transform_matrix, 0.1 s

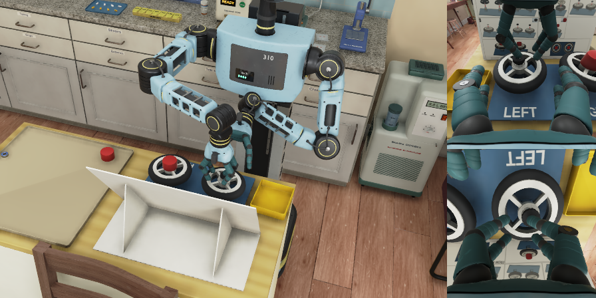R 477 -17 109, -1 0 -100, 3 100 0, 25, tips 19 -25 131, 19 16 127, -19 26 131, -19 -26 131. L 385 -8 109, 93 -1 -37, -1 -100 0, 112, tips 19 66 131, 19 -66 131, -19 -66 131, -19 66 131. Base. Camera 1495 291 1112, -73 -21 -64, -31 95 4
right matrix: -1.000 0.028 -0.006 0.477 0.028 1.000 0.000 -0.017 0.006 0.000 -1.000 0.109; gripper: 0.025; thumb: 0.019 -0.025 0.131; index: 0.019 0.016 0.127; middle: -0.019 0.026 0.131; ring: -0.019 -0.026 0.131
left matrix: 0.366 -0.007 0.931 0.385 -0.006 -1.000 -0.006 -0.008 0.931 -0.003 -0.366 0.109; gripper: 0.112; thumb: 0.019 0.066 0.131; index: 0.019 -0.066 0.131; middle: -0.019 -0.066 0.131; ring: -0.019 0.066 0.131
base: 0.000 0.000 0.000

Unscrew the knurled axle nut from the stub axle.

right matrix: -0.998 0.065 0.004 0.480 0.065 0.998 0.000 -0.010 -0.004 0.000 -1.000 0.101; gripper: 0.078; thumb: 0.019 -0.026 0.131; index: 0.019 0.069 0.126; middle: -0.019 0.025 0.131
left matrix: 0.368 -0.007 0.930 0.387 -0.003 -1.000 -0.006 -0.006 0.930 -0.001 -0.368 0.108
base: 0.000 0.000 0.001
